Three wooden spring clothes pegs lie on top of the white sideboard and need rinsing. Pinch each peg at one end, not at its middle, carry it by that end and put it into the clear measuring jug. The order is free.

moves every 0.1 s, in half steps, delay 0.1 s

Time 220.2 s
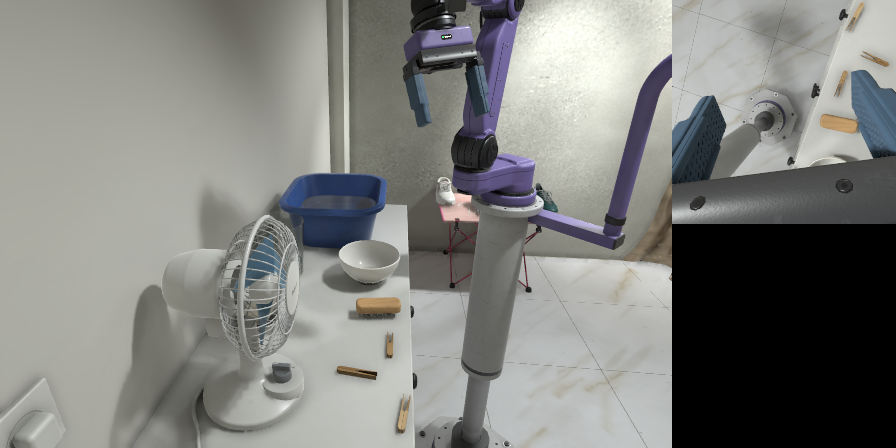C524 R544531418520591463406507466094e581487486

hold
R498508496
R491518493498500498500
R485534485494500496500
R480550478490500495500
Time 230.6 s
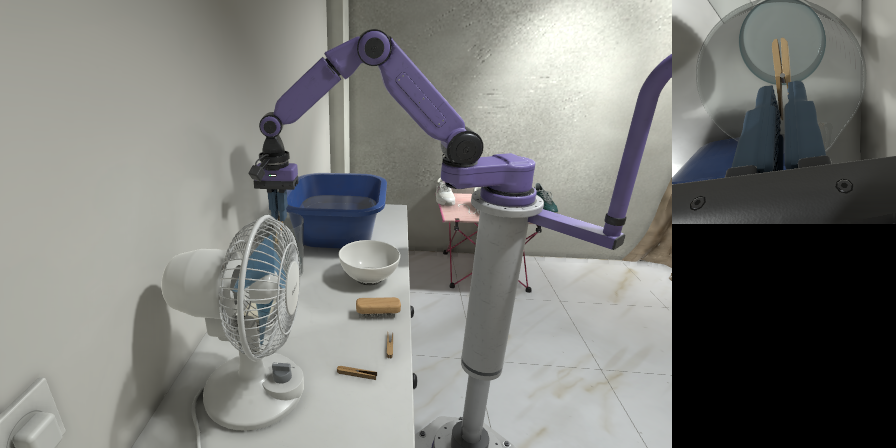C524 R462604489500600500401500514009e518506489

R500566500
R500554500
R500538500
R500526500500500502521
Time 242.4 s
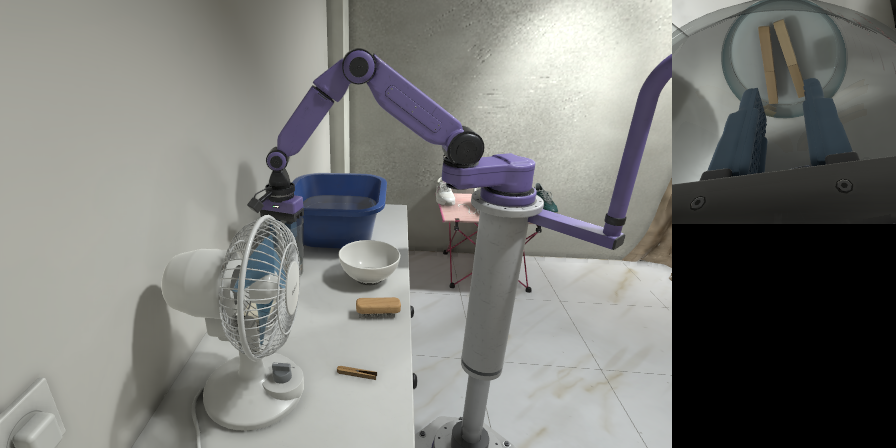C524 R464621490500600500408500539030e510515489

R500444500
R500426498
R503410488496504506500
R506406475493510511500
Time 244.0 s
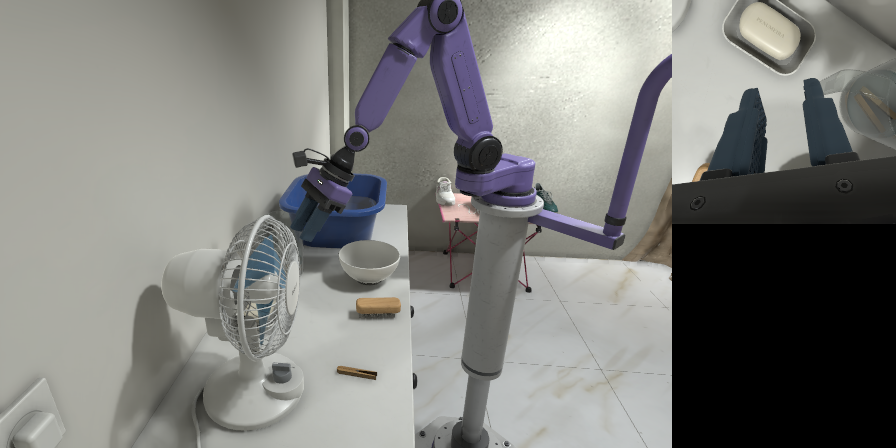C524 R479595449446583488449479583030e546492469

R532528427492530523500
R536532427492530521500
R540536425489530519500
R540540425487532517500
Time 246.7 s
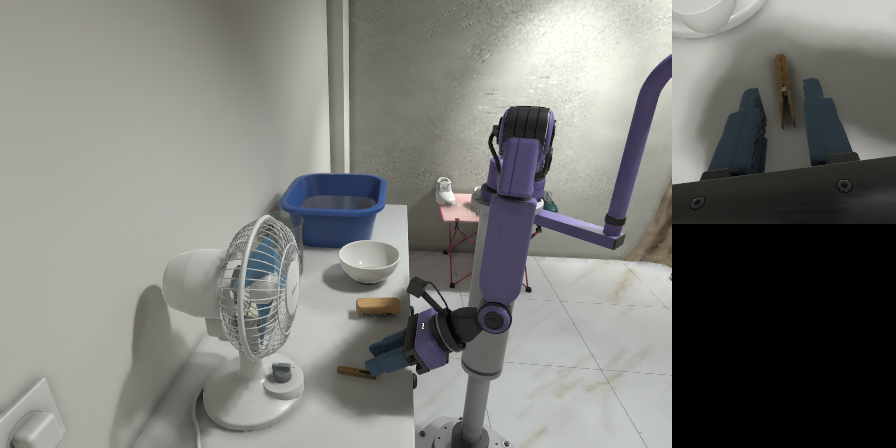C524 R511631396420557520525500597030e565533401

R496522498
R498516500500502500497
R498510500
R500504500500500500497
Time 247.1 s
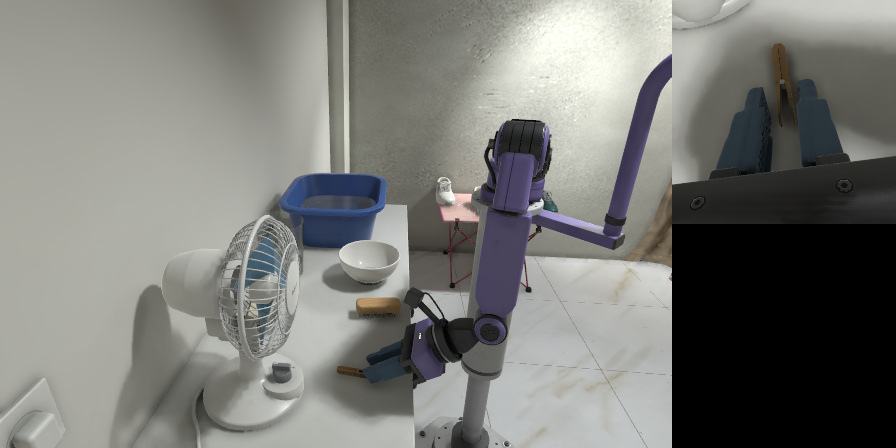C524 R511635396421557521526500597023e564537400

hold
R500498500500500500497
hold
R500500500500500500497
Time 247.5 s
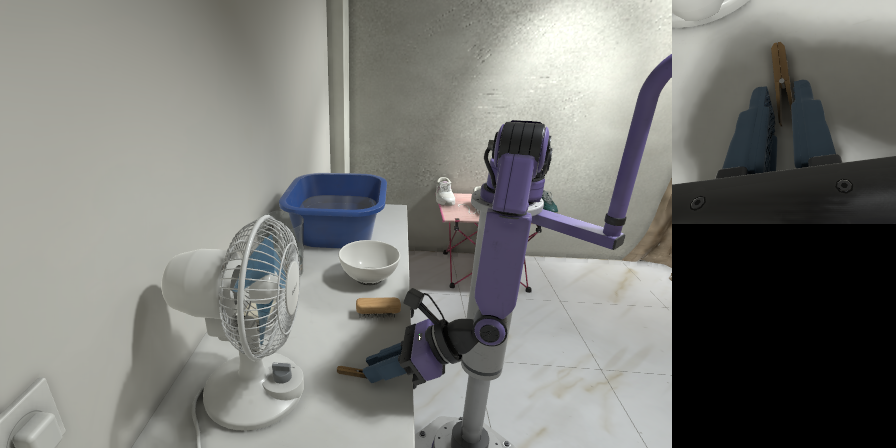C524 R510635396420557521525500597017e564538400

hold
R500500500500500500497
hold
R500500500500500500497
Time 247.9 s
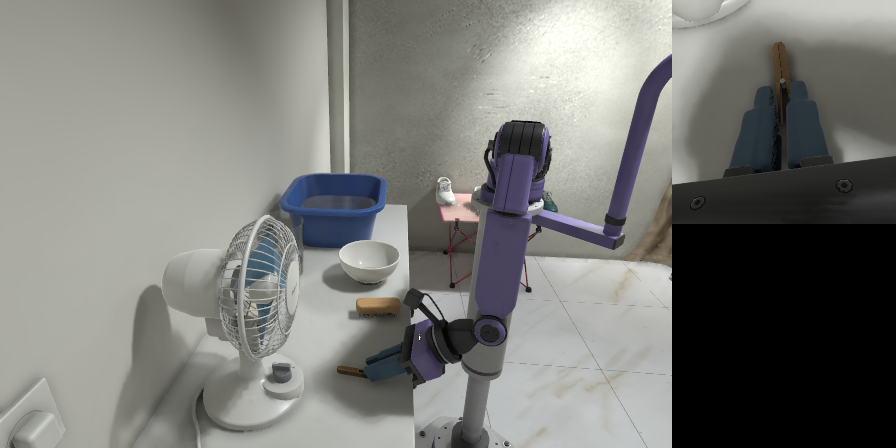C524 R510635396420557521525500597012e564538400

hold
hold
hold
R500486502500498500500
R498468504500496500500
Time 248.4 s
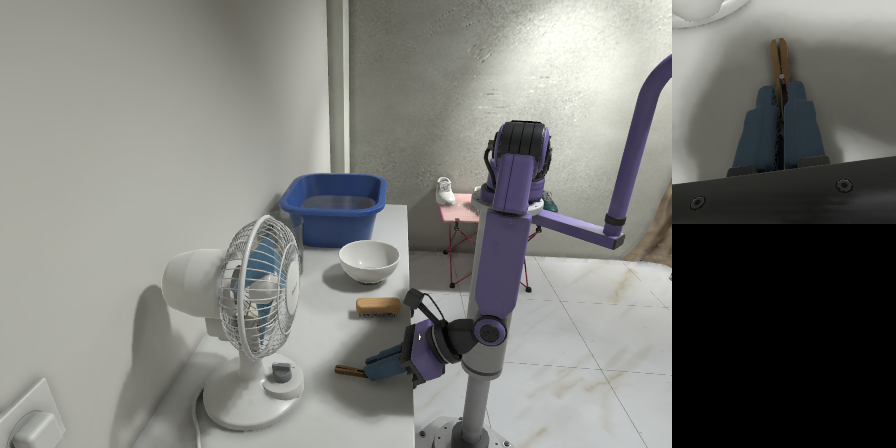C524 R510635396420557521525500597009e564538400

R491448515504492498500
R484434525505486494500
R477432534507476491500
R473436540509470489500
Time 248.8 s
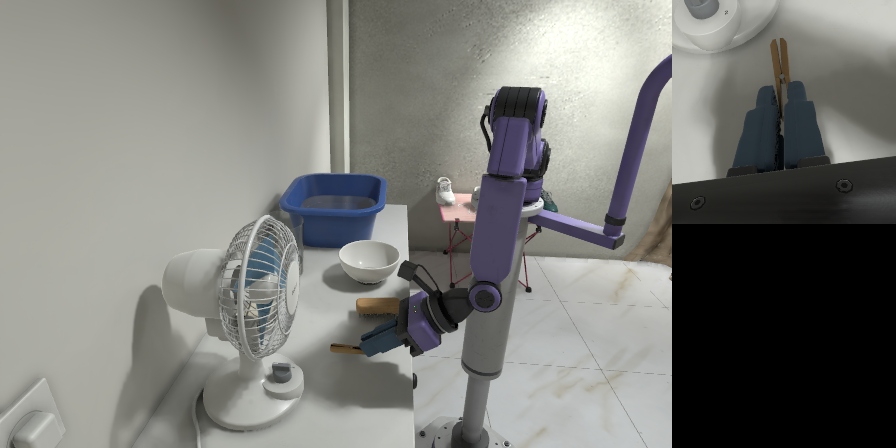C524 R508623400421559515516497599009e563526405

R471442544511468487500
R470448547511466487500
R468452551511466487500
R468456553513468487500
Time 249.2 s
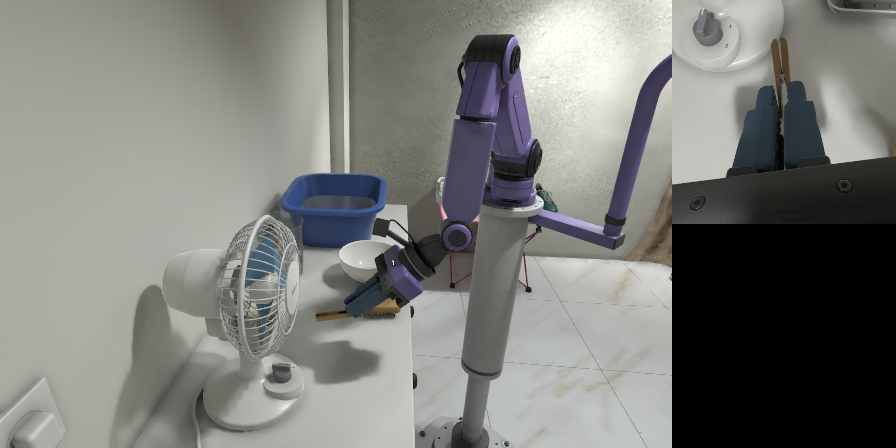C524 R502610410425566500490488599009e557510421

R468458557513468487500
R467458559511466487500
R465458563511468485500
R463460565513468485500
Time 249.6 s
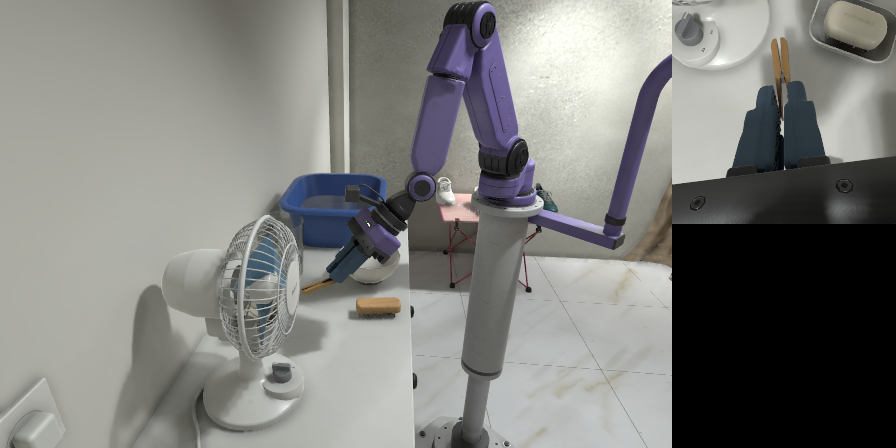C524 R494601422433574489464482592009e553498442

R463464569513470483500
R464466571513472481500
R464468571512472479500
R464470573512472477500
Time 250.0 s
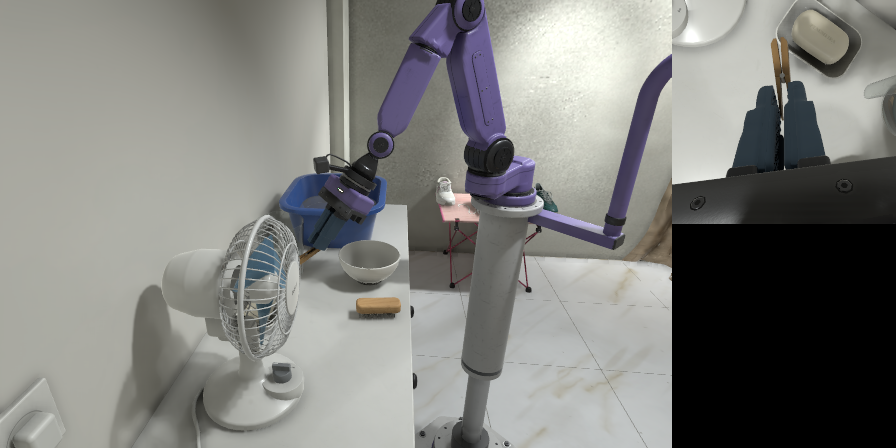C524 R486593438447583483442480579009e553491460

R466472573512474475500e480498550
R468476575514476475500
R470480575514478475500
R470482575514478475500
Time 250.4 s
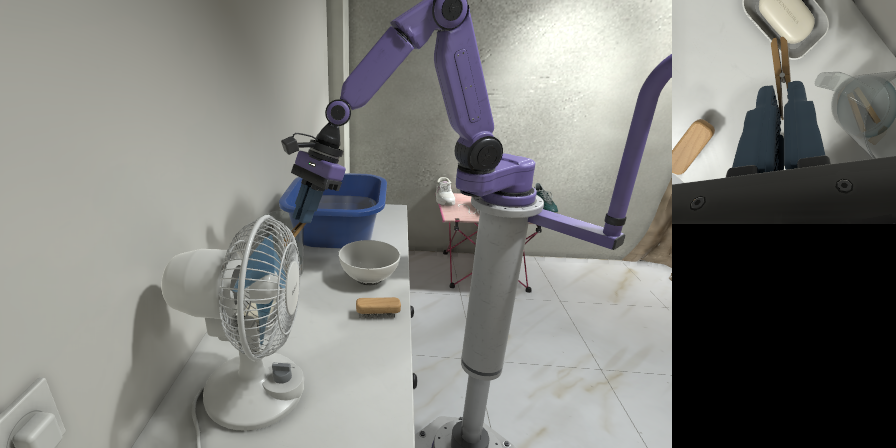C524 R478587454467593483424485563009e549490471

R468482575516478475500
R470486575518478474500
R470490579518478476500
R468492579516480479500
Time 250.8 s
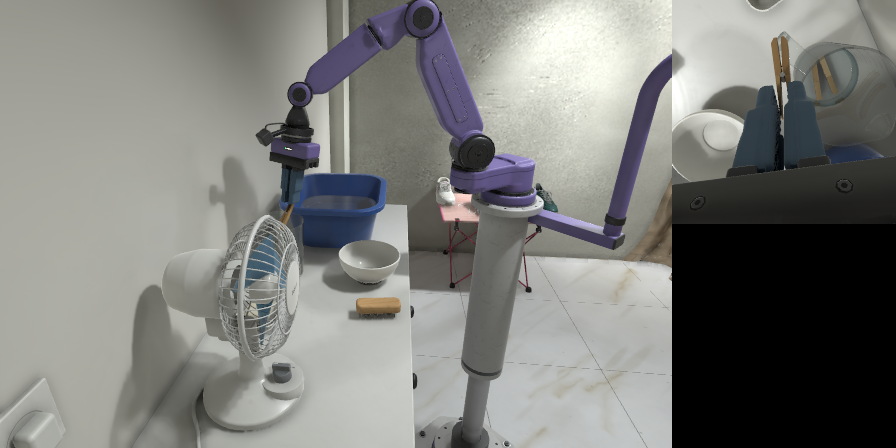C524 R471583471488599492413493548009e539494478

R470496573513486485500
R473500564509492489500
R480502546505496494500
R486504529
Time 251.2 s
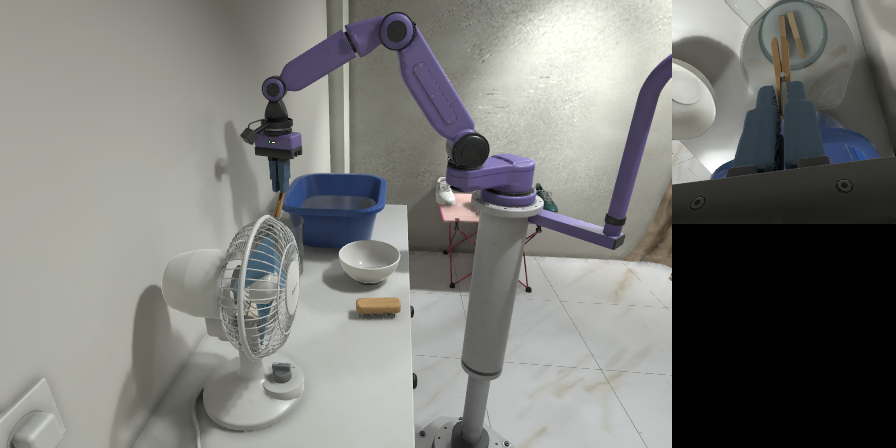C524 R465582486499600500408500539009e528499484

R493502515
hold
hold
hold
hold
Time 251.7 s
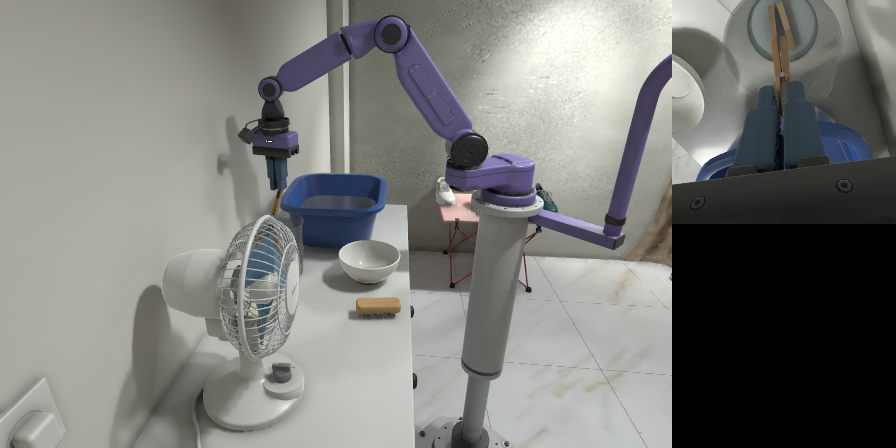C524 R463583489500600500408500539009e526500486

hold
R502502498
hold
R500500498
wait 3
R500512500
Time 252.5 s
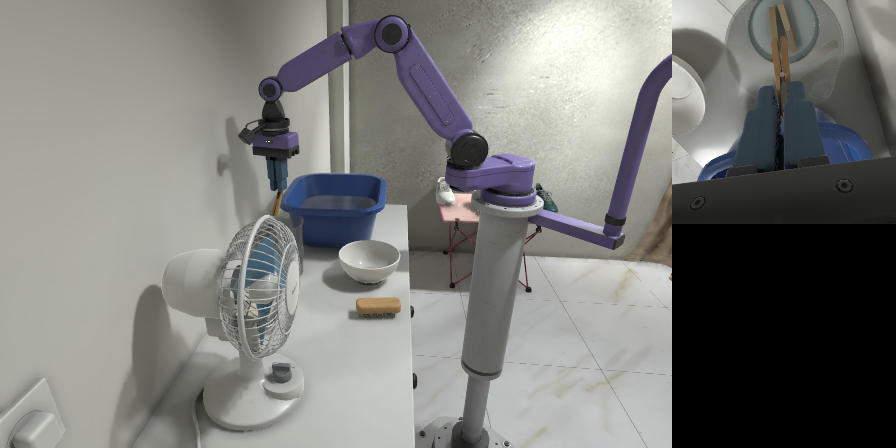C524 R464583489500600500408500539009e526500486

R500528500
R498546502
R498558502
R500572500
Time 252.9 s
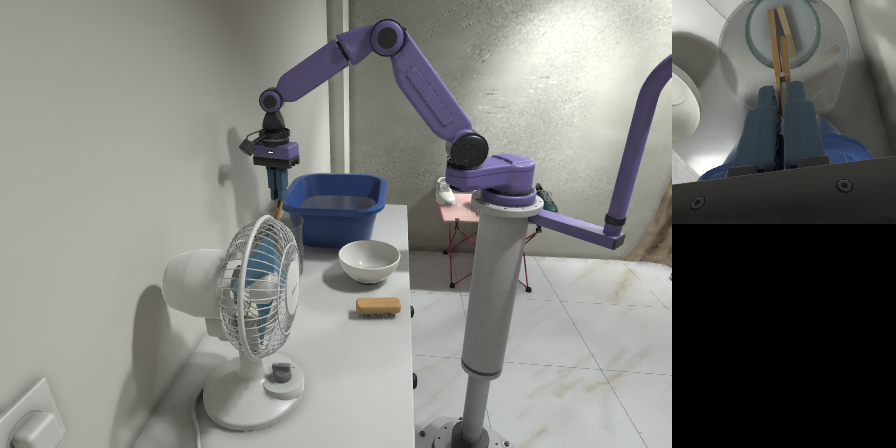C524 R463590489500600500408500539009e524502486

R500580500500500498500
R500580500
R500574500
R500560500
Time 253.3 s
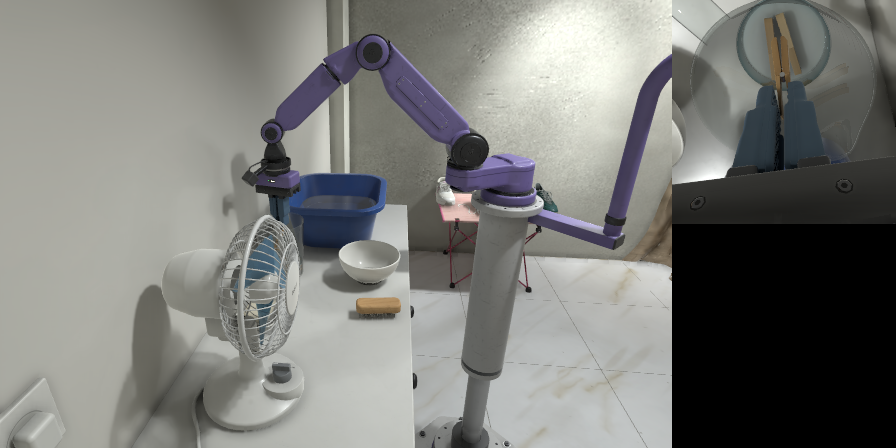C524 R463608489501600500408501539009e517509486

R500548500
R500536500
R500526500498500500521
R500512500
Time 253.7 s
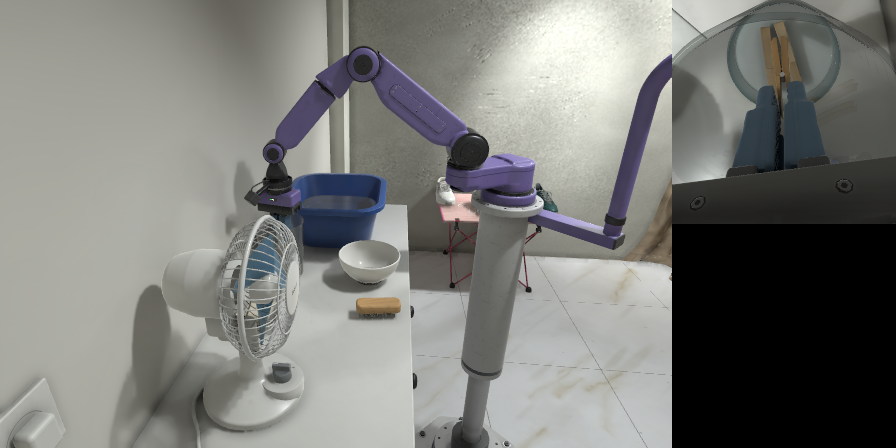C524 R463618489501600500408501539009e512514486

hold
hold
hold
hold
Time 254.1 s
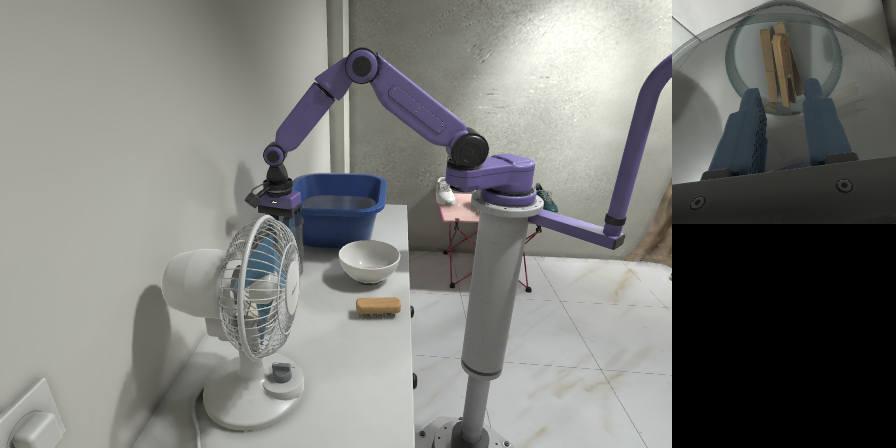C524 R463618489501600499408501539030e512515487

hold
hold
hold
R500484500
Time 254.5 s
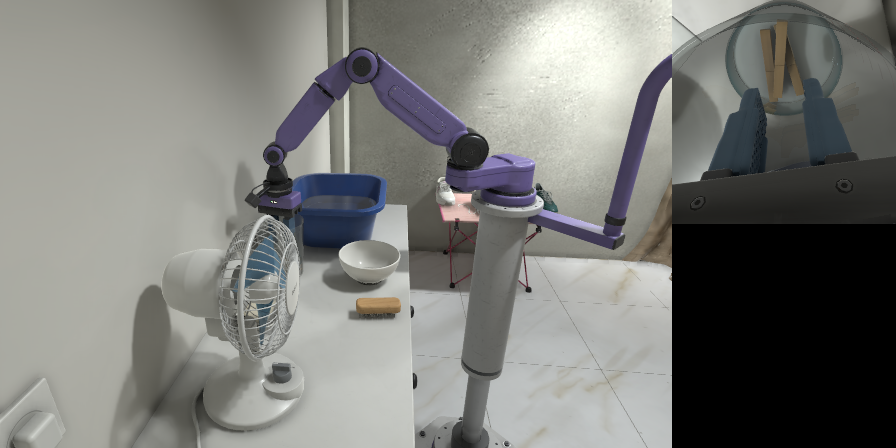C524 R463618489501600499408501539030e512515487

R500466500
R500444500
R500430498496500504513
R500434498485506511500
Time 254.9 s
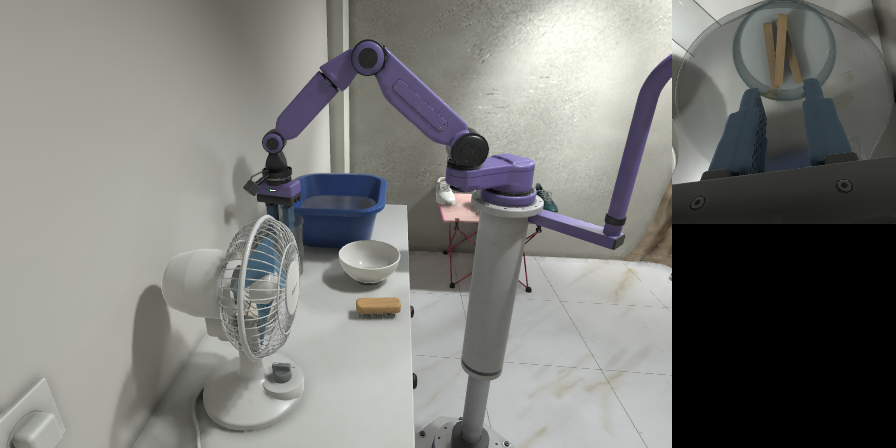C524 R463609489500600499408500539030e515511486

R502446500475510514527
R502456500471512518500
R504460500470512521540
R508462503470512521540
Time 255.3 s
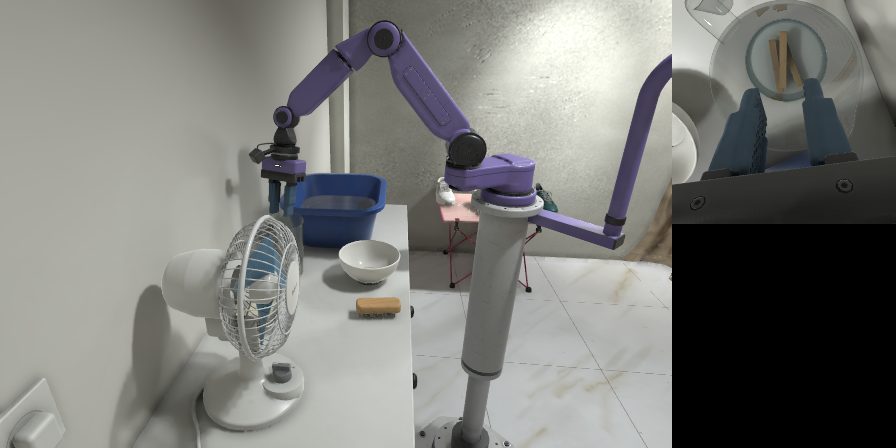C524 R464598488487597481411497546041e524502491

R511464509469514519532
R515466511472514520500
R521466514472514520506
R526468520472516520500
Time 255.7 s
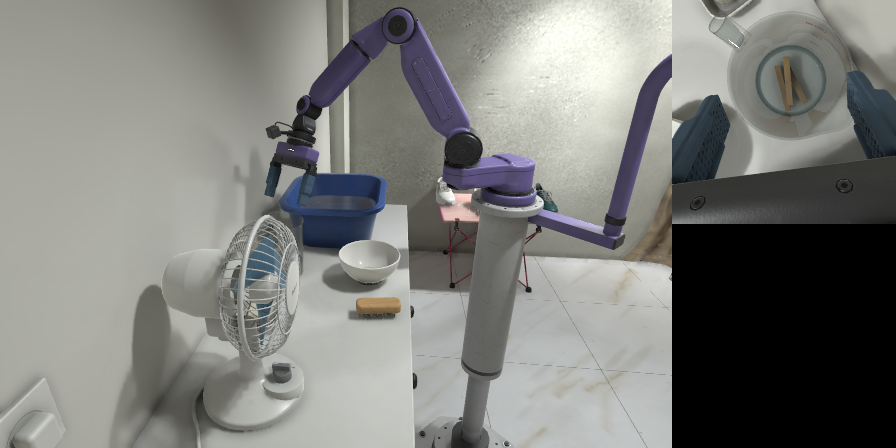C524 R467590490470588462417495556094e532497497

R530470524472516520500
R534472525473518518500
R536476529477518516500
R536482529481516514500
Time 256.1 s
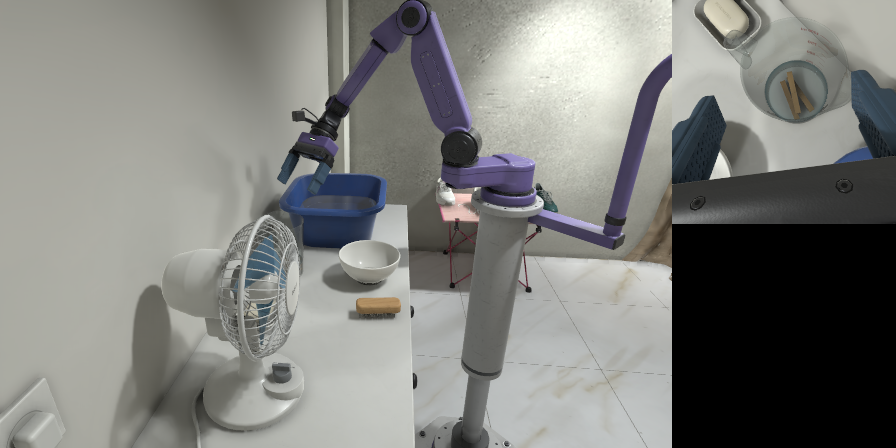C524 R474583496452573451426497567094e541493502

R534486527483514509500
R530490520490510505500
R523494516496504502500
R513496509
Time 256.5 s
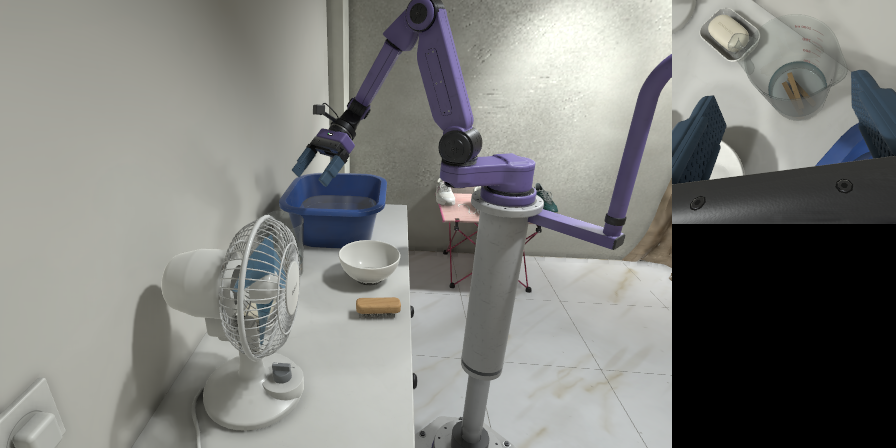C524 R481580501443564449433499574094e547491506

hold
hold
hold
hold
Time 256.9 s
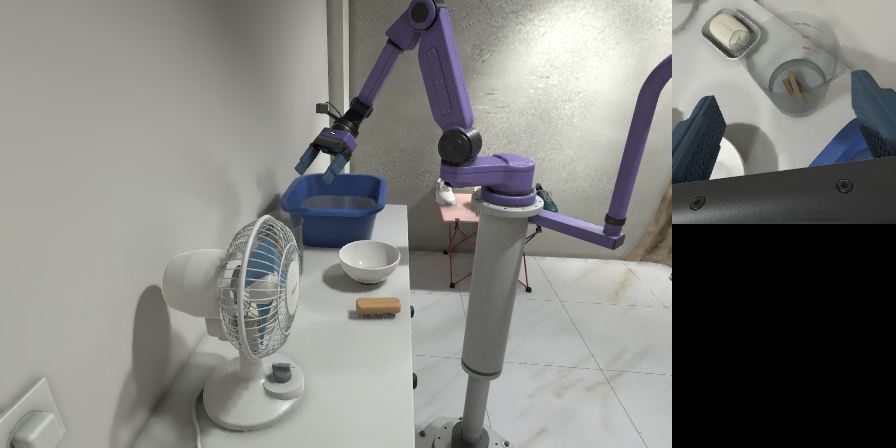C524 R482580502443564449433500574094e548490506

hold
hold
hold
hold
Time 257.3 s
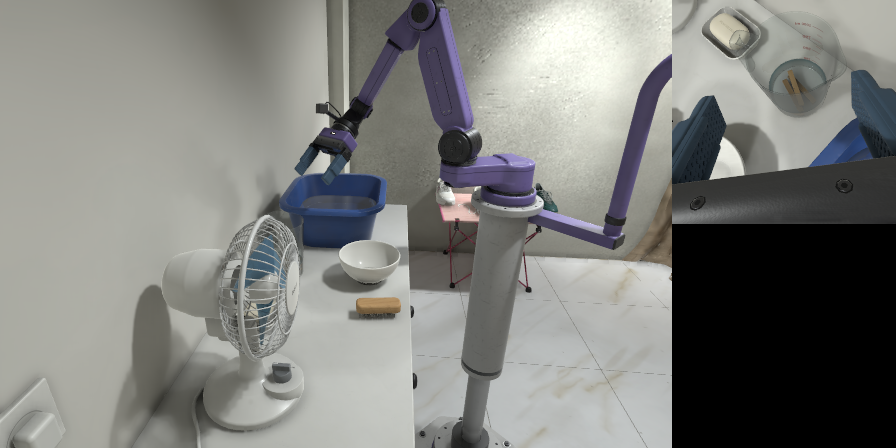C524 R482580502443564449433500574094e548490506

hold
hold
hold
hold
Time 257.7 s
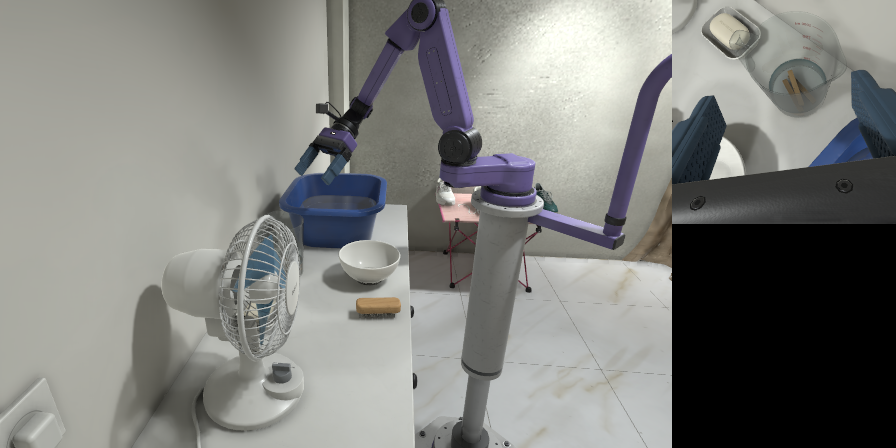C524 R482580502443564449433500574094e548490506

done
